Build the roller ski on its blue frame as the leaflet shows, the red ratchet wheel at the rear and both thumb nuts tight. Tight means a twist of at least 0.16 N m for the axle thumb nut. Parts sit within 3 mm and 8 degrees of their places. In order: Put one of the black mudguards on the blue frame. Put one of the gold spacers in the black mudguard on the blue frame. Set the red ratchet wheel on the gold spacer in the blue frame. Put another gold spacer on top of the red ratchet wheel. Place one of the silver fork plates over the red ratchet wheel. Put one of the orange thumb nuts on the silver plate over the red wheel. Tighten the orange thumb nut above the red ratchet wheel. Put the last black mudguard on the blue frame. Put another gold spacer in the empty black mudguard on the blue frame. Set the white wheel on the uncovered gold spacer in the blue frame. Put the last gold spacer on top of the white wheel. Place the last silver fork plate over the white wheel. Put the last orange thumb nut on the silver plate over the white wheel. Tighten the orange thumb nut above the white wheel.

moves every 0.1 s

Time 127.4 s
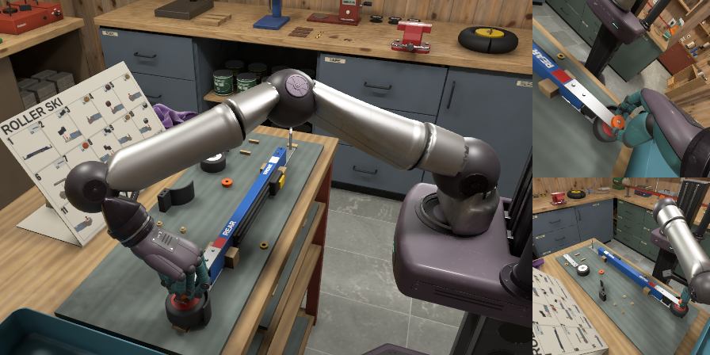C533 R465645387499600500597501475020t513529624i523564625m507563625r490540563l479539557e510576436

R502499501499573500500r500500497
R502499501498573500500r500500497l501501498
R502499500498573499500r500500497l500500498
R502498500499574500500
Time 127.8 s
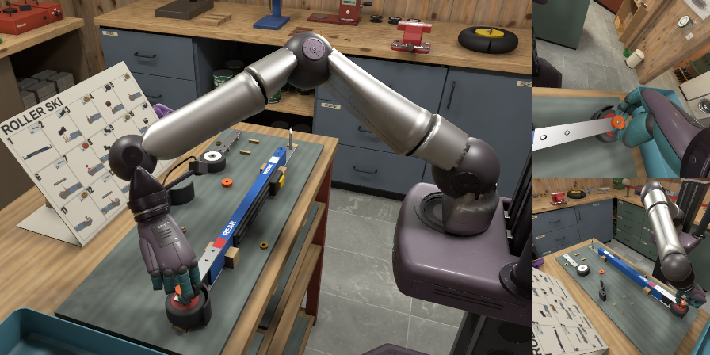C533 R465645387499600501547501412019t514529624i524564625m506562624r490540560l479539554e520565453

R502499500499574500500m500494498r500501497l500500498
R502499500499574500500
R502499501499573500500
R502500501499567501500r499501499l500501499
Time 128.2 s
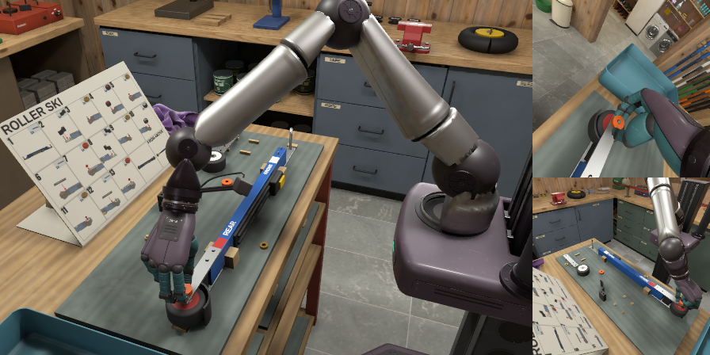C533 R465645387501600501467501406019t514528624i524563625m506562624r491541557l479539552e534547454

R502500500500559501500
R502500500500552501500
R502499500500546501500r500501499l500501499
R502499500500540501500e526481428
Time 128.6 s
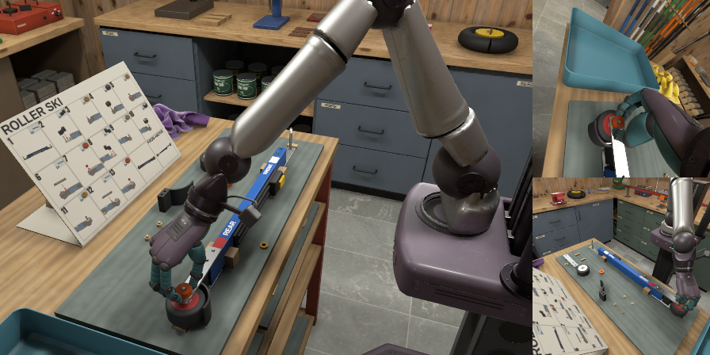C533 R465645387501600500417501444019t514529624i524563625m506562624r490542557l478541552e545534434

R503499500500535501500
R502499500500533501500e523495431
R502499500500532501500
R502499499501534501500e525507426
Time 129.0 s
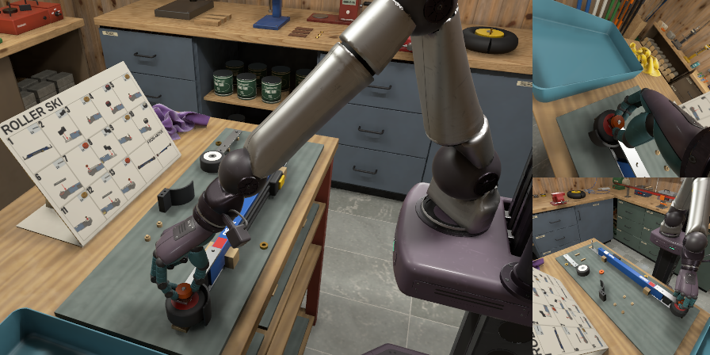C533 R465645388501600499402501480019t514529624i524563625m506562625r490542556l478541551e553532412

R502499499501536500500
R502499499501539500500e523518430
R501499500501543500500
R501499500501553501500
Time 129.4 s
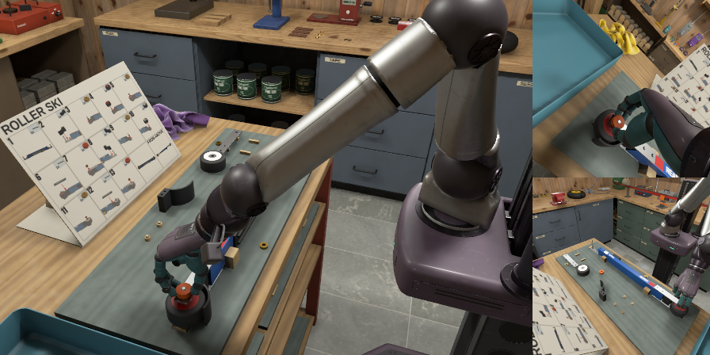C533 R465645388501600499403501522019t514529624i524564625m506562625r490542556l478541551e560536390

R501499500501563501500
R501499499501570501500
R501499499501572500500
R501499499501573500500
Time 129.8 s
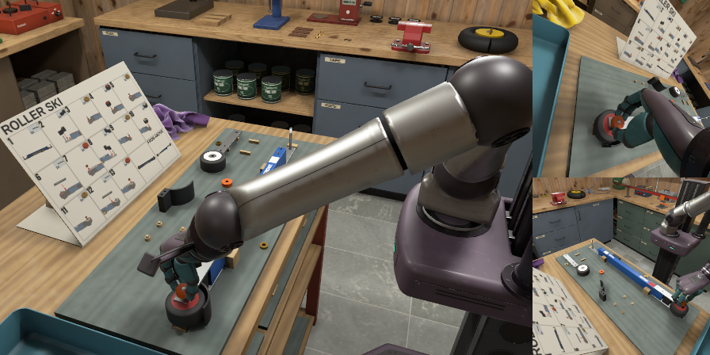C533 R465645388500600499443501582019t514529624i524564625m506562625r490542556l478541551e562552369

R501499499501573500500
R501499500501573499500t504514496m500495498r500501500l500501500
R501499500500573499500
R501499500500573499500
